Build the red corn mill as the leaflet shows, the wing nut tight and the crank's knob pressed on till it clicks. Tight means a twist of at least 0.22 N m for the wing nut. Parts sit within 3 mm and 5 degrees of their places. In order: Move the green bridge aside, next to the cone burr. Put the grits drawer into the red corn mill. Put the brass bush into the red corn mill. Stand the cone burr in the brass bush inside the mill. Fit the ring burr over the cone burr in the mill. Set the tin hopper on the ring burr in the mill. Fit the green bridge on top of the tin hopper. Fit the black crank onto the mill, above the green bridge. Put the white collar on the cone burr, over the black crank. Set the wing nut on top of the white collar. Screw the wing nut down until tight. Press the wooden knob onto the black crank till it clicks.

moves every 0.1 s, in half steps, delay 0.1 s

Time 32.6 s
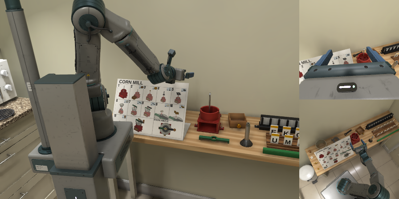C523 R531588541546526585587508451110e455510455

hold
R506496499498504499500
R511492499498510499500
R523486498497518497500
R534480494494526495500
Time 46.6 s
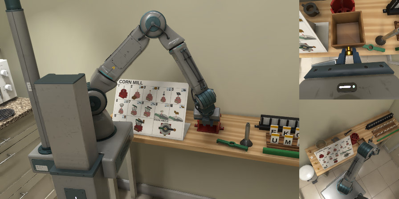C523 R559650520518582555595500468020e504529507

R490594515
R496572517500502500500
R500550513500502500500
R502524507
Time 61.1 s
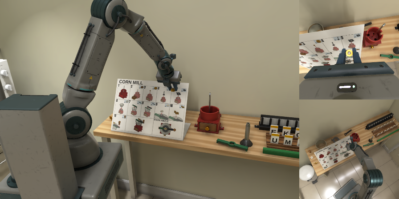C523 R527615555523582553592500460021e469512473

R618502505500496500500
R618510512501496498500
R612516518501496498500
R603526526501496498500
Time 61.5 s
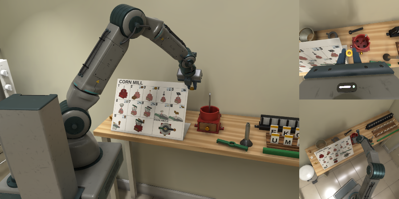C523 R551615556521582553593500463021e483521475

R584528531501496498500
R558528527
R533518517
R512508507500500500500
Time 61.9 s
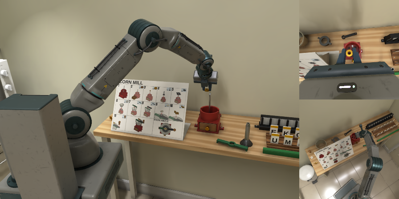C523 R569620561520582554594500465021e495534481

hold
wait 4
R499498502
hold
hold
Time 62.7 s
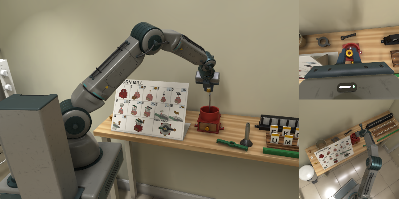C523 R571621562520582554594500465021e496536482

hold
R506504508
R510508516e512520507
R513512521
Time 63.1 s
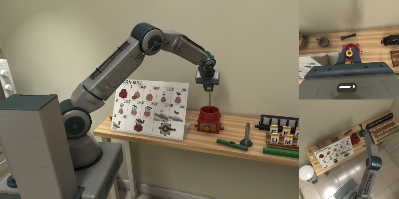C523 R571621562520582554594500465021e496536483

R514510517
R509510510
R505516504
R500524500
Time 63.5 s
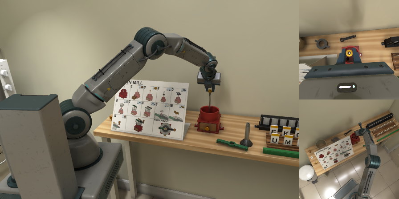C523 R574624566520582554594500465021e499541485

R498532499
R498550499
R500568500
R500580500
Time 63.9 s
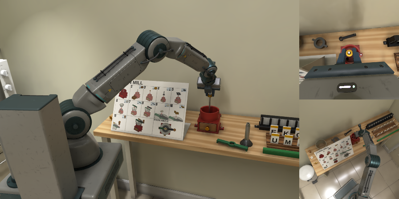C523 R574630566520582554594500465021e501544485

R500580500
R500578500
R500576500
R500572497
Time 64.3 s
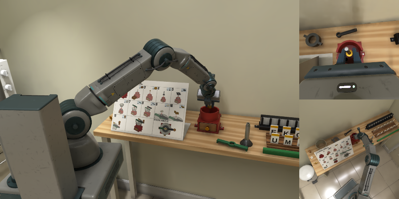C523 R574646566520582554594500465020e505552486

R500562497
R498544499
R500528500498500499500
R500514500
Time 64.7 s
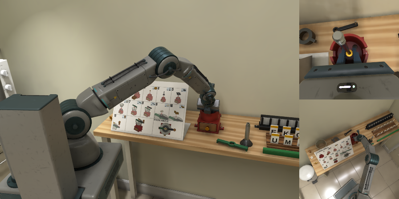C523 R574659566519582554594500466020e509560487

hold
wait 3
R500500500500500500510
R500500500500500500507
hold
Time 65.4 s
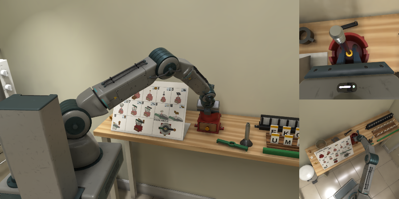C523 R574661566520582554594500466020e509561488

hold
hold
hold
R498494493
R494478482
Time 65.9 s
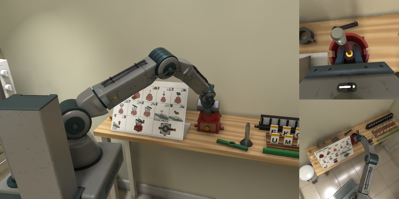C523 R574660566520582554594499466027e509561488

R490456468
R486436454e490440455
R497434448502502501500e490442450
R516444446502504501500e494458454
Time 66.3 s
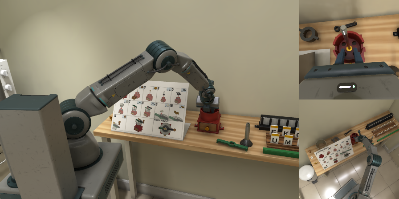C523 R572651560520582554594500465027e508553483

R539462441503508500500
R559470429501510498500
R573474418504512498520
R579480415504512498500
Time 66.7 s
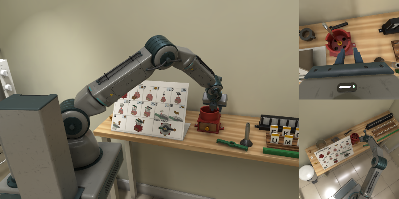C523 R578644549523581554592500461027e507547473

R580488413504514498500
R580492413504514498500
R579498414504514498500
R575506416503514497500
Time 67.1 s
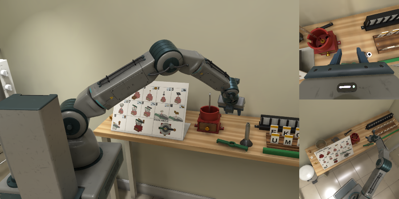C523 R596641529530579554588500452047e511550464

R562516432501512498500
R541522454501508498500e517534473
R523520475501506498500e512526479
Re506512489
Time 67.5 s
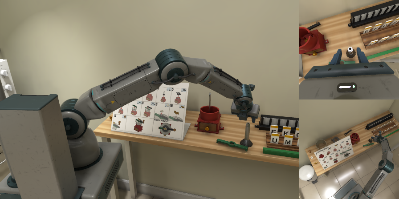C523 R606644517534578552584500446047e515556458

hold
R499500502
hold
hold
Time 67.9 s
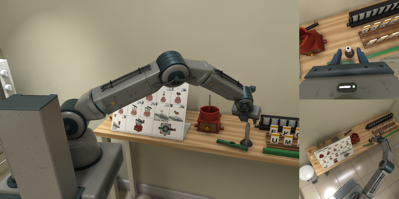C523 R607645516535578552583500445047e516558456

hold
R497514503
R498528506
R500546510502500501500
R504552514
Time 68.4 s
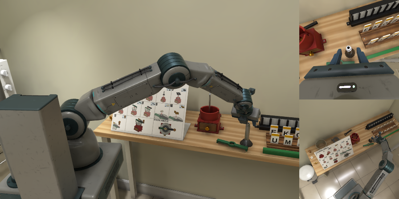C523 R607648516535578552583500445047e516559457

R507558514
R510556513
R508552512
R507546511
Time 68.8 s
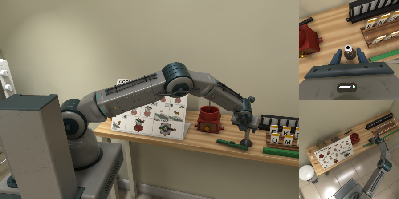C523 R609660519535578553583500445047e519568459

R505536509
R503526505
R502514504
hold
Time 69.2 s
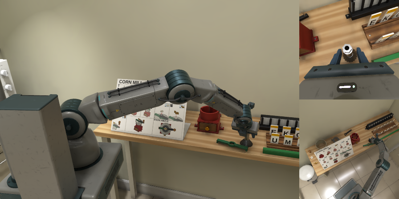C523 R610667521535578553583500445047e521575461

hold
hold
R500500500500500500460
R500500500500500500460
R500500500500500500461
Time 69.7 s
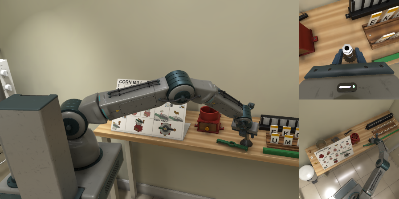C523 R610667521535578553583500445024e521576461

hold
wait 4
R497484500
R495466503
R483444512
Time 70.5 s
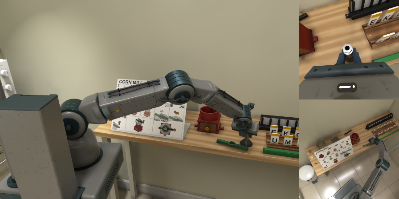C523 R610667521535578553583500445021e521575461

R465434523500502500500
R451426534
R441422540500504500500
R437420541500504500500
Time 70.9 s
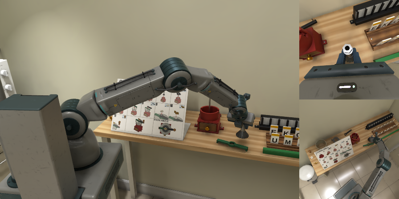C523 R605657524535578552583500444021e517562462

R436420543500504500500
R435422544500504500500
R435424544500504500500
R432426545500504500500
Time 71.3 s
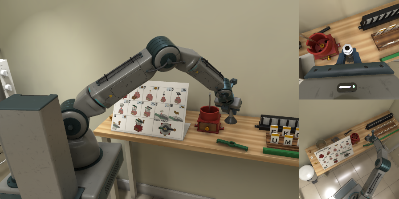C523 R591639534537577551581500441021e507545467

R432426545
R429428548500502500500
R430430546500504500500e433442530
R433434546
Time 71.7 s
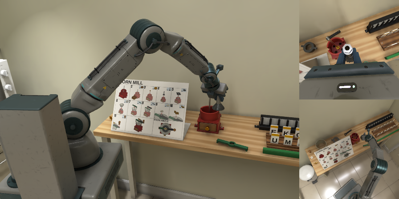C523 R578625543538577550579500439021e495531473

R440440541500504500500
R453454531
R467468522
R484484510
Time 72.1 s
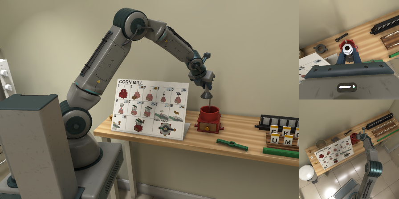C523 R566613552540577549578500437021e482522479

hold
R500498500
hold
hold
R510502513
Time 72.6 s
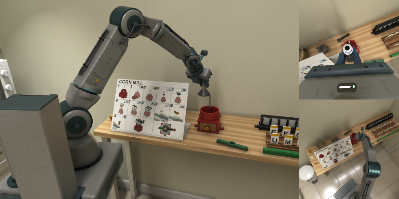C523 R564611553540578549578500437021e480521480

R523504529
R535508545499498502500
R539508550
R535508545500496500500
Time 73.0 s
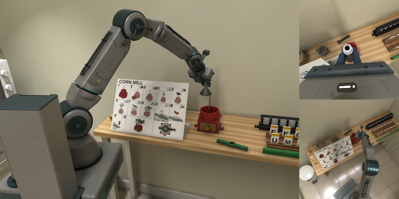C523 R567612557540578549578500437021e483524485

R529506537
R517506520
R505510507
R498518499
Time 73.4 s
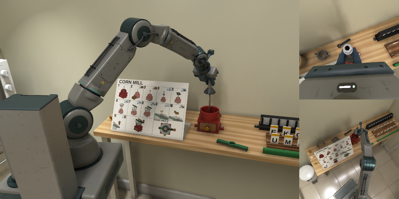C523 R574615566538578549579500439021e487531491

R497530497
R497552497
R497564497
R497572497
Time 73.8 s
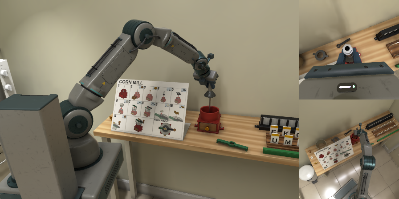C523 R574619566539578550579500439021e489534491

R497574497
R497576497
R498574496
R498568496
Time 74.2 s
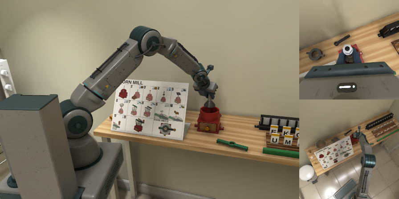C523 R574635566538578550579500439021e495541492

R497556495
R498540496
R498528496
hold
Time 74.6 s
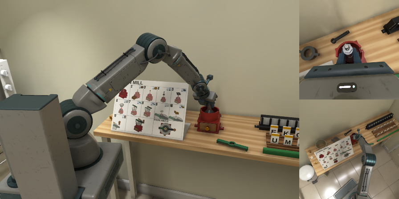C523 R574646566539578550579500439021e500547492

R497502497
hold
R497502497499502502500
hold
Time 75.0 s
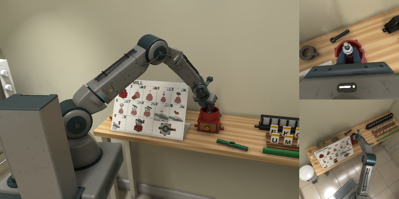C523 R574649566539578550579500439020e500548492

hold
hold
R498504496499500502514
hold
hold
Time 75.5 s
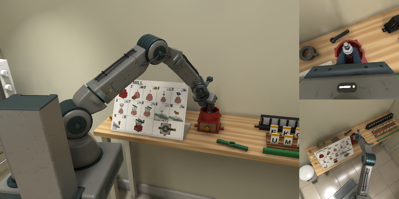C523 R574649566539578549579500438032e500548492

hold
R497492497
R490480490
R482462478
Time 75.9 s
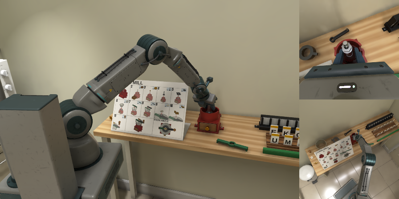C523 R574649565539578549579500438034e500548492

R474446468
R465434461
R454426459e463428451
R443428453e457426446
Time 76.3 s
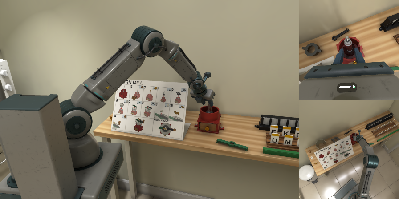C523 R569639560539578549579500438034e495538487

R433440447e452428445
R427458444e452438445
R427474444e461450444
R437486450e470464452
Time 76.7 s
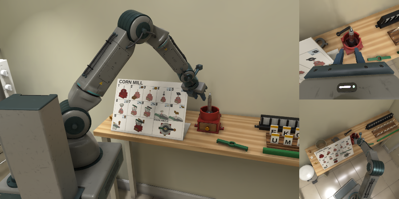C523 R556627549539578549579499438034e486523475

R455492463e478474464
R474496478
R488498493
hold
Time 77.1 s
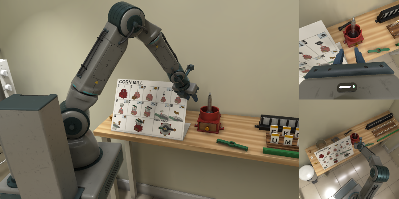C523 R546625542539578549579500438034e481517467

hold
hold
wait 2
B500500497
B498500489
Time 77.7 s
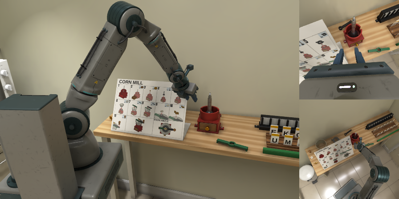C523 R545625542539578549579500438034e481517467

B495500475
R503500497 B492500459
B489501446
R502500497 B487501436
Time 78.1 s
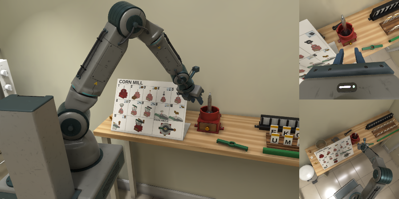C523 R551625533541578547575500434034e482517463

B485501429
R499498497 B484501424
B483501419
B483501417
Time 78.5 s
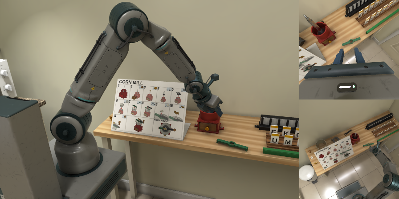C523 R567625496551578537559500419034e485517445

R501500498 B484501417
B484501421
R500500500 B485501427
B487501436
